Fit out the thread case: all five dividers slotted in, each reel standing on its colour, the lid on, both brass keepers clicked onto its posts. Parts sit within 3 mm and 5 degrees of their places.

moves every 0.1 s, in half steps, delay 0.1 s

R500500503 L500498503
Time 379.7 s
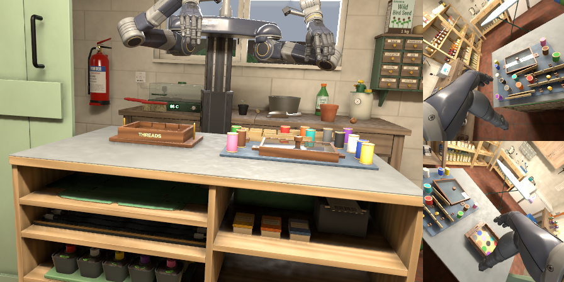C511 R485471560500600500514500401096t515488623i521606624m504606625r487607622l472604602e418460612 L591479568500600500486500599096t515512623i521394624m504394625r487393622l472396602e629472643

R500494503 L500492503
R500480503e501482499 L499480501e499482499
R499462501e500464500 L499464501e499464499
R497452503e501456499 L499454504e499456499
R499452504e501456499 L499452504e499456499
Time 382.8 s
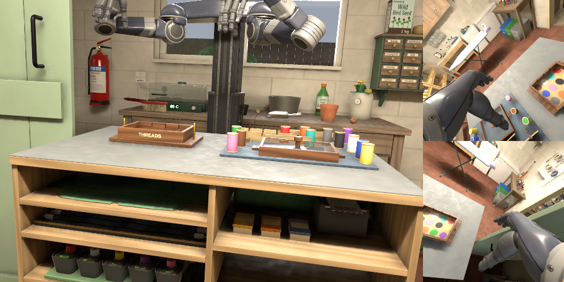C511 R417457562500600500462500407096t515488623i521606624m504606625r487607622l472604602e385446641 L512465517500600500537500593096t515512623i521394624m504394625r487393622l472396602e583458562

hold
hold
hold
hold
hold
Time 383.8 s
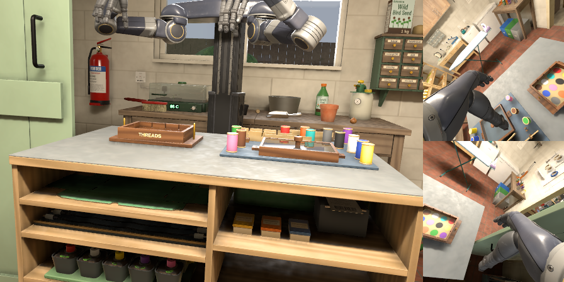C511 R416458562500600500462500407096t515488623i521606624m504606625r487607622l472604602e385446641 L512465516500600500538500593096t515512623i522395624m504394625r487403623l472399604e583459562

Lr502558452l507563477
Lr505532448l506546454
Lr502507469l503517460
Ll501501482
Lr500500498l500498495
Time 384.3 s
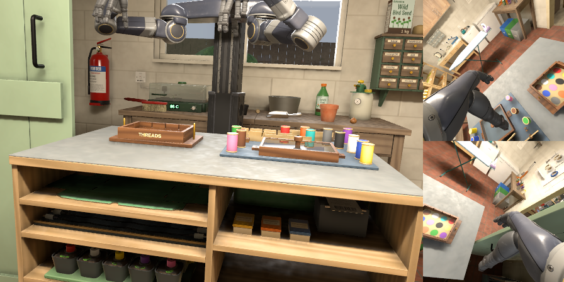C511 R416458562500600500462500407096t515488623i521606624m504606625r487607622l472604602e385446641 L512465516500600500538500593096t515512623i523394624m506394625r490460568l478462564e583459562

R497500511 L506510506t500494501i501510501m500507500r500500498l501499496
R489500534 L521534513500496500500t500488501i501515501m500512500
R479498561 L538558521500494500500t500487501i500513500m500512500
R472496579e478510571 L551576528500494500500t500487500i500511500m500512500
R469498591e478496593 L555586529500492500500t500488500i500512500m500512500
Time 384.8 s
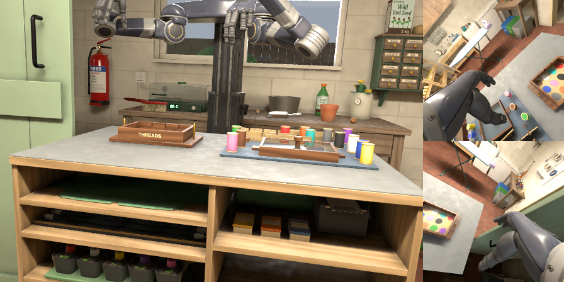C511 R411458575500600500462500407096t515488623i521606624m504606625r487607622l472604602e382448651 L521479520500600500533500594069t515496624i524413625m506410625r490460566l479461560e590469568

R467498594e482496606 L558590529500492500500t500487500i500512500m500512500
R465498592e492496608 L557590528500492500500t500488500i500512500m500512500e543570568
R468500589e499508598 L555590526500492500500t500489500i500512500m500512500e539566575
R471500584e506516585 L555590526500492500500t500490500i500512500m500512500e532566582
R475500568e510508575 L557592528500492500500t500491500i500512500m500512500e525568589
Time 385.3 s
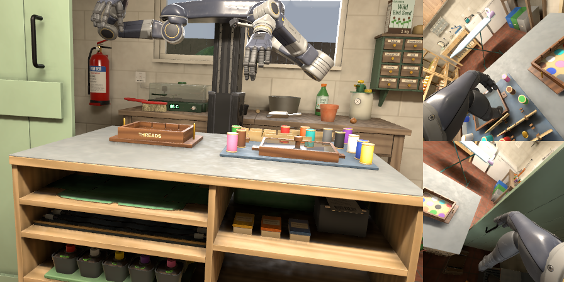C511 R403458597500600499462499407096t515488623i521606624m504606625r487607622l472604602e380450679 L535502527500600500527500596035t515480624i524431625m506428625r490460566l479461560e601488588

R483498548e512496559 L557590528499492499500t500490500i500505500m500511500e516564595
R493498524e507494530 L557588528499490499500t500491500i500504500m500505500e509558599
L554584525500492500500t500496500m500504500
L544570521500494500500t500500499m500501500
L530550515500496500500t501493498i499505499m500506498r500500499l500500499
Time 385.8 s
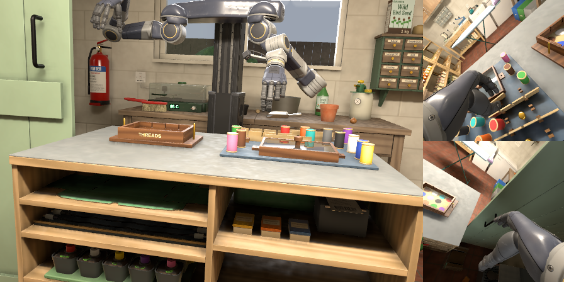C511 R401458603500600500463500407096t515488623i521606624m504606625r487607622l472604602e381449687 L549525533500600499519501598017t515470624i524439626m506438626r490460566l479461560e603503614

L514522508t500498500i500501500m500501500r499500500
Lt500493499i499503499m500503499r500500499l500500499
Lt499501501i500498500m500498501r500500501l500500501
Ll500500501
hold
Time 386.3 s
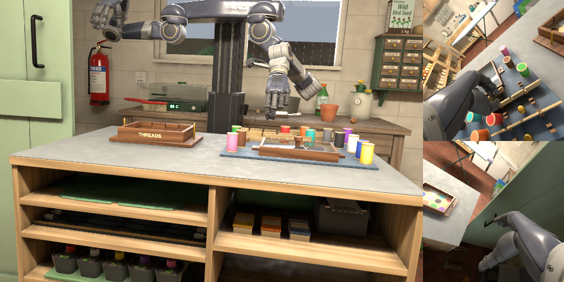C511 R401458603500600500462500407096t515488623i521606624m504606625r487607622l472604602e381449687 L550528534500600500519501598011t515466624i523440625m506440625r490460566l479461560e602505617

L503500503
R501498504 Lt500501500
L503498503
hold
R503500503
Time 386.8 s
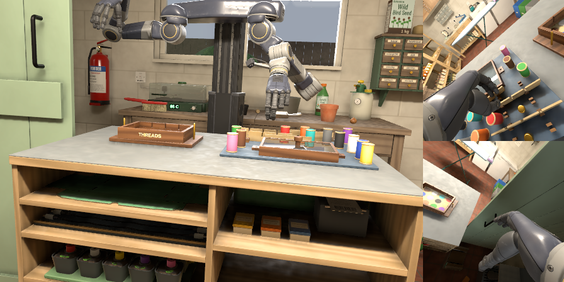C511 R401458604500600500462500407096t515488623i521606624m504606625r487607622l472604602e381449687 L551528534500600500519500598014t515468624i523439625m506439625r490460566l478461560e602505617

hold
L500500503
L500514503500498500500
L501534501
L501546501
L501550501e492510517
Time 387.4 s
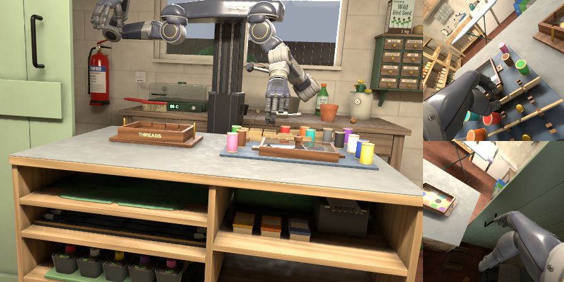C511 R401458604500600500462500407096t515488623i521606624m504606625r487607622l472604602e381449687 L551536534500600500518500598014t515468624i523439625m506439625r490460566l478461560e600507620

L501546501e493508516
L501536501500500500500
L501522501
hold
hold
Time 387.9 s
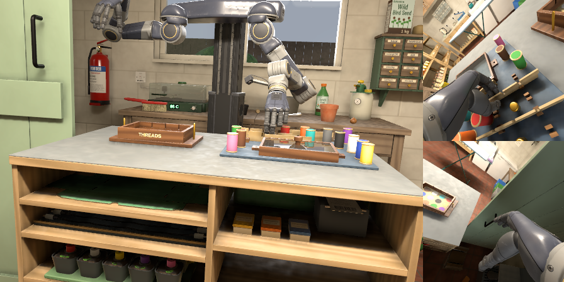C511 R401458604500600500462500407096t515488623i521606624m504606625r487607622l472604602e381449687 L551543534500600500518500598014t515468624i523439625m506439625r490460566l478461560e599509624

Lt500498500i500502500m500503500
Lt500495500i500504500m500505500
Lm500505500
Lt500495500i500504500m500505500
Lt500496500i500504500m500505500
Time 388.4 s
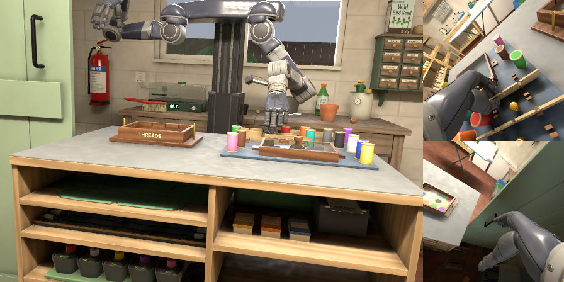C511 R401458604500600500462500407096t515488623i521606624m504606625r487607622l472604602e381449687 L551543534500600500518500598004t515463624i523443625m506444626r490460566l478461560e599509624

Lt500496500i500504500m500505499
Lt500501500i500505500m500500499
L500500503t501488496i499504498m500506497r500500499l500500499
Lt503474488i497510495m499513493r500500497l500500497
Lt505462479i496516491m499519489l501500497
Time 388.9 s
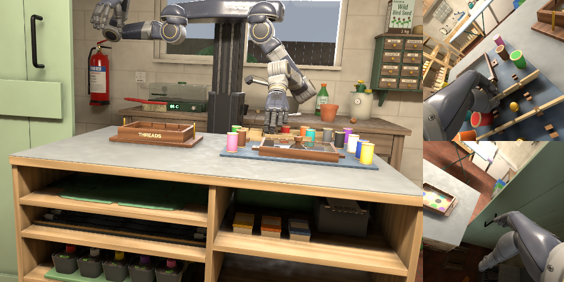C511 R401458604500600500462500407096t515488623i521606624m504606625r487607622l472604602e381449687 L551543534500600500518500598000t515460624i523446625m506446625r490460565l478461559e599509624

Li496518491r500500497
Lm499520488r500500497l501499498
Lr500500497l501500498
Lm499519489r500500497l500500498
Lr500500497l500500498
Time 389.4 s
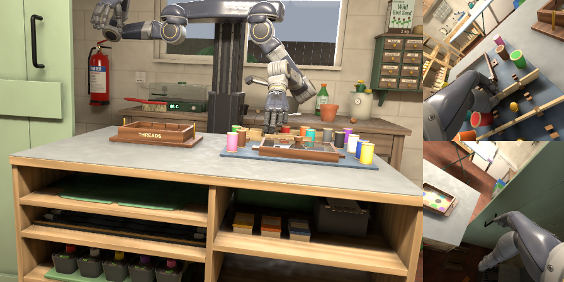C511 R401458604500600500462500407096t515488623i521606624m504606625r487607622l472604602e381449687 L551543534500600500518500598000t515459624i525447625m507446625r490460560l479460555e599509624

L500496503
L500472503r500499498l500499498
L500438503
L497412503
L489400500r499499499l500499498e522464438
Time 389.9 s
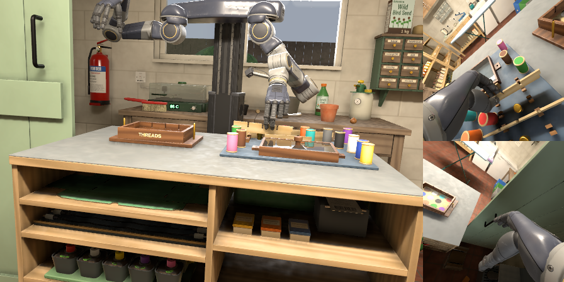C511 R401458604500600500462500407096t515488623i521606624m504606625r487607622l472604602e381449687 L550531534500600500518500598000t515459624i526447625m506446626r491459558l479459553e601506619

L456422493e508466418
L419458488e481480405
L397486485t505465480r500499499e458490406
L391498485e447492411
L390502487e440490416
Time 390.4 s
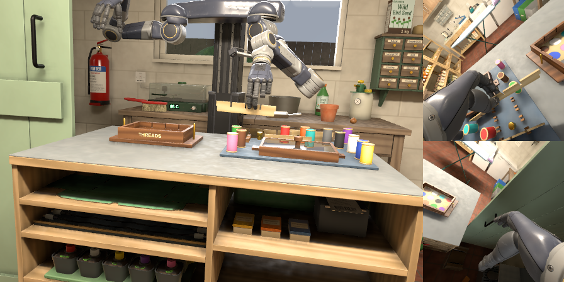C511 R401458603500600500462500407096t515488623i521606624m504606625r487607622l472604602e381449687 L529520531500600500518500598000t515459624i526447625m506446626r490458556l478458551e595501595

R501498504 L390502487497500500500e433488420
L390500487e426486424
L392500487e420484433
L392502487e416480440
L390502487499500501500e412478447
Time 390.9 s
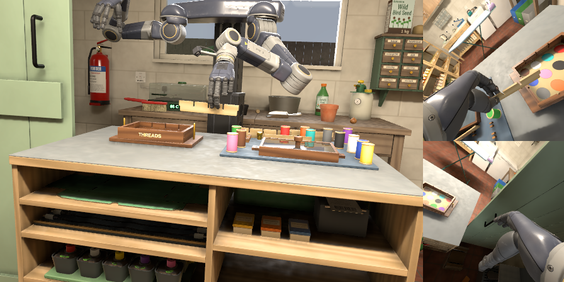C511 R401457604500600500462500407096t515488623i521606624m504606625r487607622l472604602e381449687 L499521526501600499518500598000t515459624i526447625m506446626r490458556l478458551e575496575

L391502485e409476455
L391500485e408474462
L392506487e406474472
L398514487497500500500e409476484
L429530492t506465481i494518491r500499500e438492498
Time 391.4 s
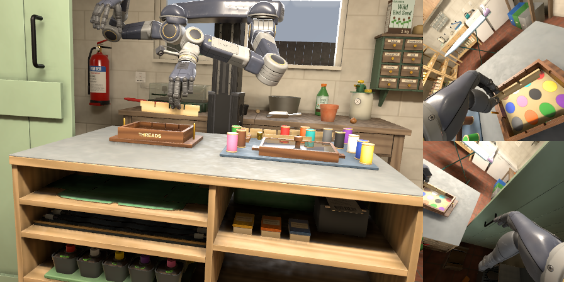C511 R400457604500600500462500407096t515488623i521606624m504606625r487607622l472604602e381449687 L469523522501600499517501598000t515459624i526447625m506446626r490458556l478458551e549489565

L467548496e473510507
L494542500e494514509
hold
hold
L504500501499500501500
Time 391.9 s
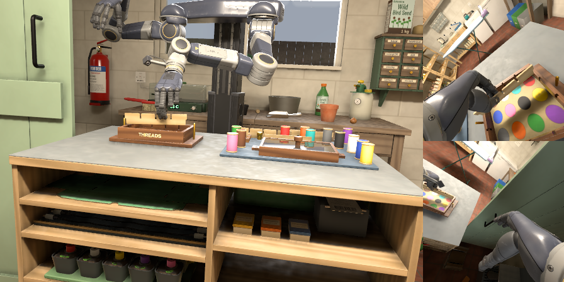C511 R401457604500600500462500407096t515488623i521606624m504606625r487607622l472604602e381449687 L464530521500600498517502598000t516459624i521445625m506448625r490457556l478458551e545491567

L501500501
hold
L503498500497506500500
L504500501496514499500
L504502501494516497500t504466481i498520490
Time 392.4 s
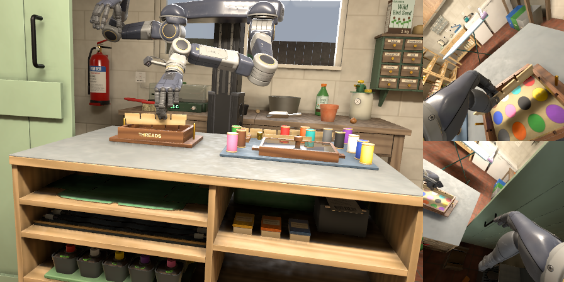C511 R400458604500600500462500407096t515488623i521606624m504606625r487607622l472604602e381449687 L464530521501600496522504597000t516459624i521445625m506448625r490457556l478458551e547491567

L503502503493514499500
L503504503496510499500
L503506503
L503510500
L503514500
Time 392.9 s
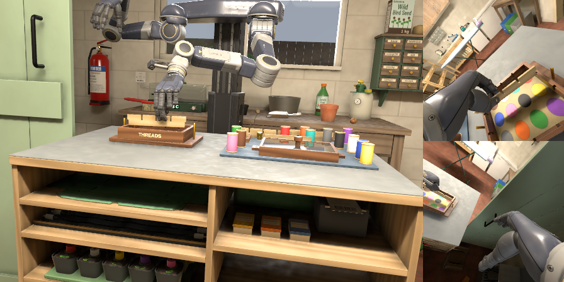C511 R400458604500600500462500407096t515488623i521606624m504606625r487607622l472604602e381449687 L464532521502600493530506595000t516459624i524446625m506447625r490457556l478458551e549492567

L501510501
hold
L500500503
hold
L501500501
L503500500
L504502501
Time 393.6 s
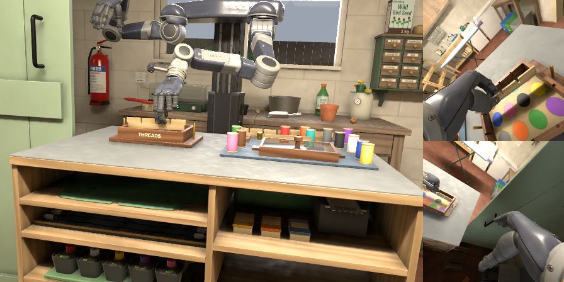C511 R401458604500600500462500407096t515488623i521606624m504606625r487607622l472604602e381449687 L464534521502600493529506595000t516459624i524446625m506447625r490457556l478458551e548493568

L506502500
hold
hold
L504498501
hold
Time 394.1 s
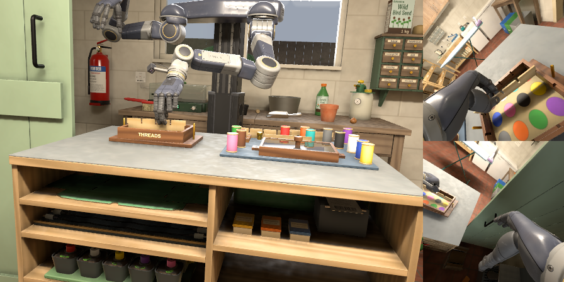C511 R400458604500600500462500407096t515488623i521606624m504606625r487607622l472604602e381449687 L464534521502600493529506595000t516459624i524446625m506447625r490457556l478458551e549493568

L504500501499500501500
L504502501499498501500t503466481
L503504503499496501500
L501506501499496504500
hold
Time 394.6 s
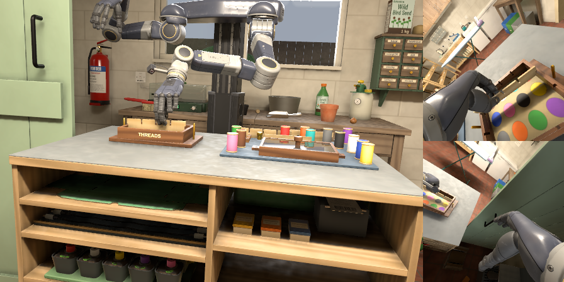C511 R400458604500600500462500407096t515488623i521606624m504606625r487607622l472604602e381449687 L464535521500600492527508596000t516459624i524446625m506447625r490457556l478458551e549494569

L501500501499498501500
hold
hold
hold
L503502503
L504504501501500501500
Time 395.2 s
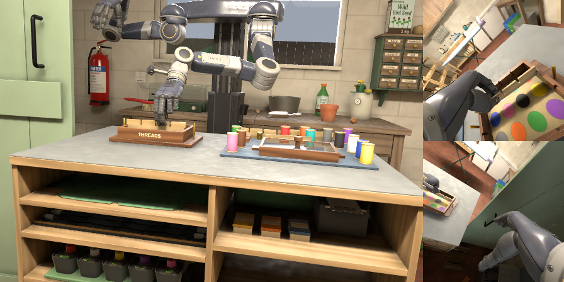C511 R400458604500600500462500407096t515488623i521606624m504606625r487607622l472604602e381449687 L464536521500600491526508596000t516459624i524446625m506447625r490457556l478458551e549495569

L503504500
L501504501
hold
L503502506
L503502506t502467481m498517489
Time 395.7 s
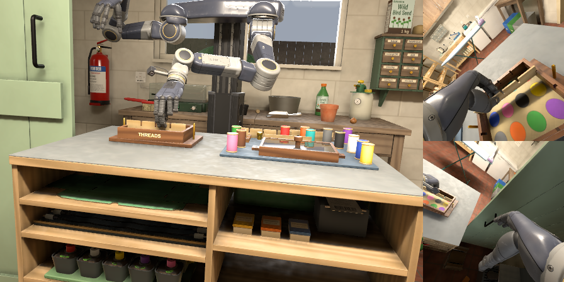C511 R401458604500600500462500407096t515488623i521606624m504606625r487607622l472604602e381449687 L464537521499600492526508596000t516459624i524446625m506447625r490457556l478458551e549495569

L503500506
L503500506
L503500508
L503500506
L503500503500500500500
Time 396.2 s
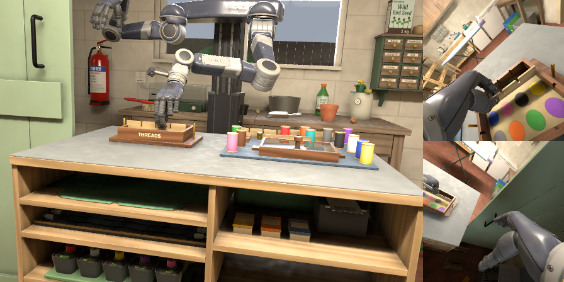C511 R400458604500600500462500407096t515488623i521606624m504606625r487607622l472604602e381449687 L464537522499600492526508596000t516459623i524446625m507447625r490457556l478458551e549496570

L503500500
L501500499
L501500496
L501498496
L501498499
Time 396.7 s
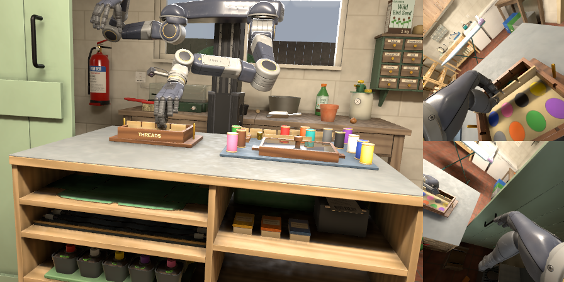C511 R400458604500600500462500407096t515488623i521606624m504606625r487607622l472604602e381449687 L464538522499600492526508596000t516459623i524446625m507447625r490457556l478458551e549495570

L501500501
Le500494497
L501500504
hold
L504500504
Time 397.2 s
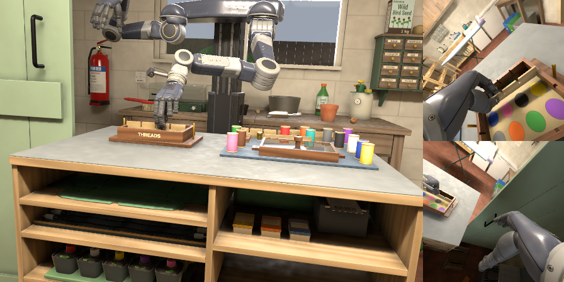C511 R401458604500600500462500407096t515488623i521606624m504606625r487607622l472604602e381449687 L464538522499600492526508596000t516459623i524446625m507447625r490457556l478458551e549495569

L506500503
L506500500
L504502501
L501502501
L501504501
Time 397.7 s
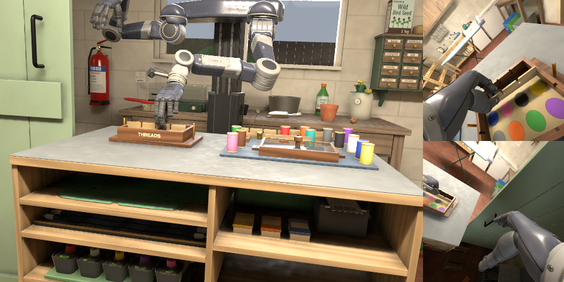C511 R400458604500600500462500407096t515488623i521606624m504606625r487607622l472604602e381449687 L464538522499600492526508596000t516459623i524446625m507447625r490457556l478458551e549495570

L501506501
hold
Lt502467483m498517490
hold
hold
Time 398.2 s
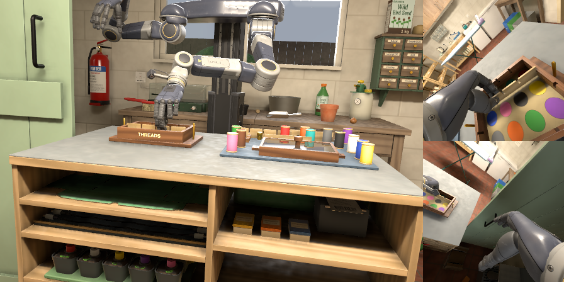C511 R400458604500600500462500407096t515488623i521606624m504606625r487607622l472604602e381449687 L464539522499600492526508596000t515459624i524446625m506447625r490457556l478458551e549495570

L504502501
L503508503499500501500
L503510503
L503508500
hold
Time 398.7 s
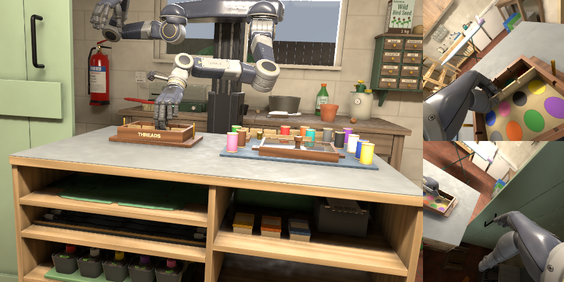C511 R400458604500600500462500407096t515488623i521606624m504606625r487607622l472604602e381449687 L464541522499600491526509596000t515459624i524446625m505447625r490457556l478458551e549496571

hold
hold
hold
Lt501482493i498510496m500509496
Lt500499500i500500501m500501500
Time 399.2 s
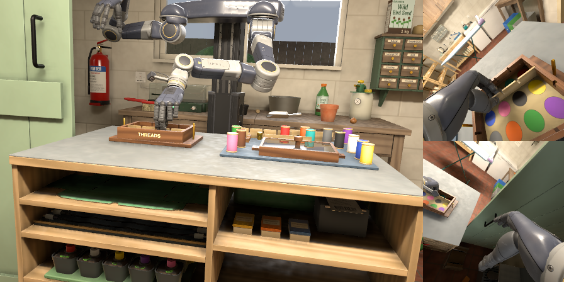C511 R401458604500600500462500407096t515488623i521606624m504606625r487607622l472604602e381449687 L464541522499600491526509596000t515460624i524446625m505447626r490457556l478458551e549496571

Lt500501500i500498500m500499500
Lt500502500i500497500m500497500
Lt500503499i500497499m500496499
Lt500505500i500495500m500494500r500501502l500501501
L503498503t500505500m500495500r500501504l501503503
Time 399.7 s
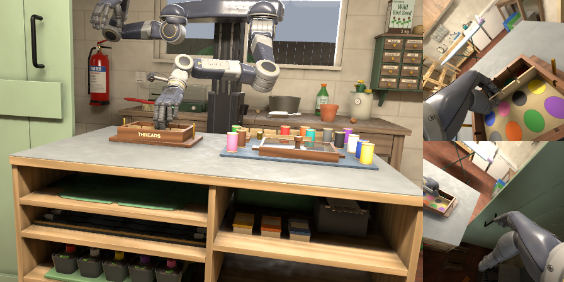C511 R400458604500600500462500407096t515488623i521606624m504606625r487607622l472604602e381449687 L464542522499600491526509596007t515464624i524442625m505442625r490458557l478459551e549496571

Ll501502505
Lm501499500r500501506
Lr500501505l500500502
L503482500r500501505l500500502
L503450500r500500502
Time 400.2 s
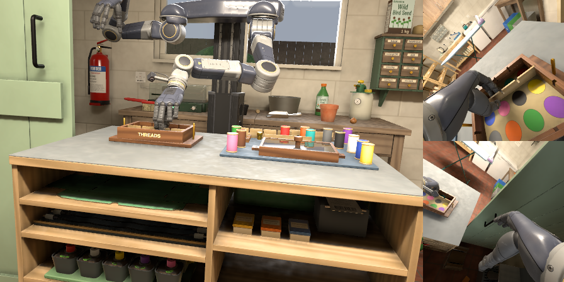C511 R400458604500600500462500407096t515488623i521606624m504606625r487607622l472604602e381449687 L464540522499600491526509596013t515467624i524439625m506439626r490460564l479461556e549496570

L513426504r500500501l500500502e508476480
L530416510r500500501e522474480
L557434517503498500500l500500502e542490494
L584468526e567512512
L601496532503498500500e582528531
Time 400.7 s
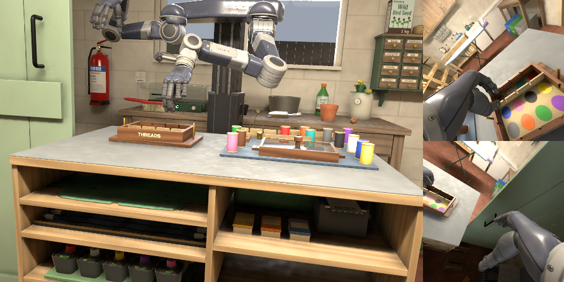C511 R400458604500600500462500407096t515488623i521606624m504606625r487607622l472604602e381449687 L475524525499600492525508596013t515467624i524439625m506439626r490460566l478461559e559494569

L606504532503498500500e584530540
L606504532504498499500e582528548
L603506532504496499500e581524555
L603506532504498499500
L603506532504498499500
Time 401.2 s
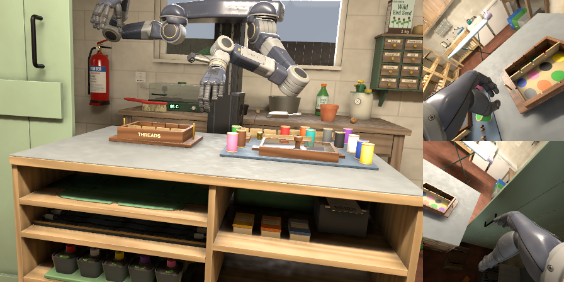C511 R401457604500600500462500407096t515488623i521606624m504606625r487607622l472604602e381449687 L503525534499600495523506597013t515467624i524439625m506439626r490460566l478461559e582501583

L603506532504498499500e573516577
L603504532504498499500e570508583
L605504533504498499500e566502590
L603506532503496500500e561496594
L603506532504496499500
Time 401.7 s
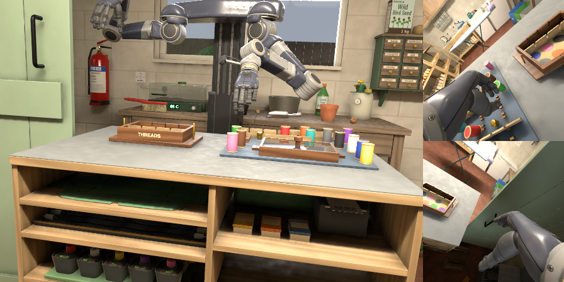C511 R401458604500600500462500407096t515488623i521606624m504606625r487607622l472604602e381449687 L534527543499600498520503598013t515467624i524439625m506439626r490460566l478461559e601503608

L605504533
L591502528503498500500
L567502521503498500500
L550502515e547442532
L531502508e552428510
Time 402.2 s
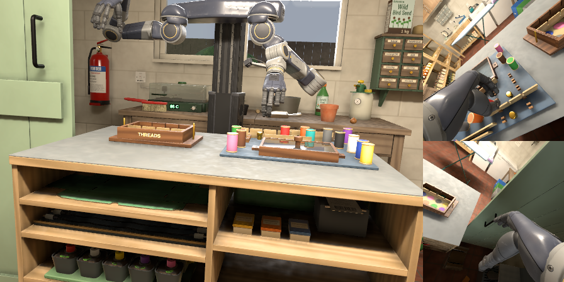C511 R401457604500600500462500407096t515488623i521606624m504606625r487607622l472604602e381449687 L552527549499600499520501598013t515467624i524439625m506439626r490460566l478461559e612496629

L516500504e525460500
Le504492499
hold
L501500501
L501514501500498500500e504492496
L499532501e510484496
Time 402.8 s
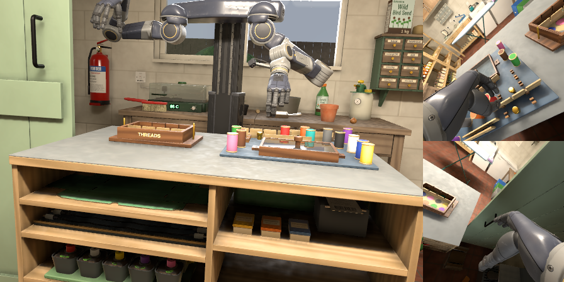C511 R401458604500600500462500407096t515488623i521606624m504606625r487607622l472604602e381449687 L554529549500600500519500598013t515467624i524439625m506439626r490460566l478461559e616490629

L499546501e508484497
L500552503e503490497
L500546503e501496499
L500538503e499500499
L500524503500500500500e500500497
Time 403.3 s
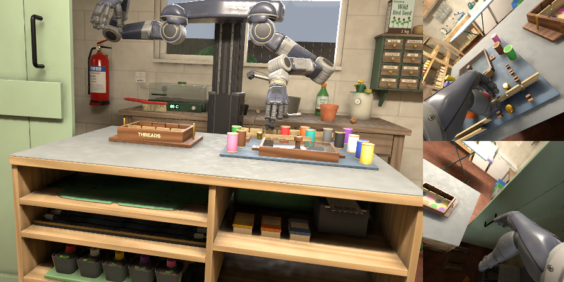C511 R401457604500600500462500407096t515488623i521606624m504606625r487607622l472604602e381449687 L553540550500600500518500598013t515467624i524439625m506439626r490460566l478461559e617487629

L501510501
hold
Li500502500m500502500
Lt500496501i500505500m500506500
Li500505500
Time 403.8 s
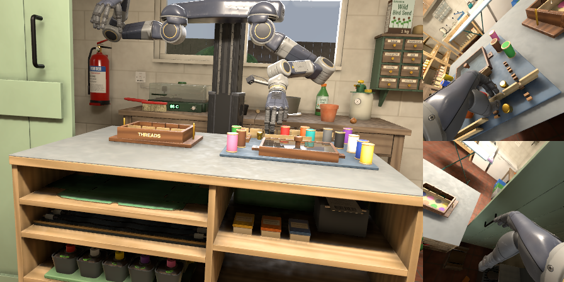C511 R401457604500600500462500407096t515488623i521606624m504606625r487607622l472604602e381449687 L554542549500600500518500598011t515467624i524441626m506441626r490460566l478461559e617487628

Lt500495500i500506500m500506500
Lt500494500i500506500m500506500
Lt500494500i500506500
Lt501490497i499505498m499505497r500500499
Lt503476489i497511495m499511493r500500497l501500498
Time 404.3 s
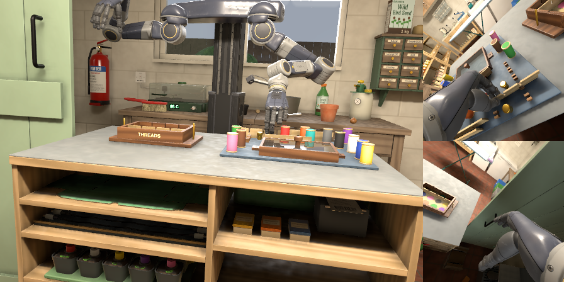C511 R401457604500600500462500407096t515488623i521606624m504606625r487607622l472604602e381449687 L554542549500600500518500598000t515462626i524447626m506447626r490460566l478461559e617487628

Lt505464479i495517490m498517488
Lt505463478i495518490m498518488r500500497l501499497
Lt505463479i495520490m497520488r500500497
Lt505464480r500500497l501500498
Lm498520489r500500497l500500498
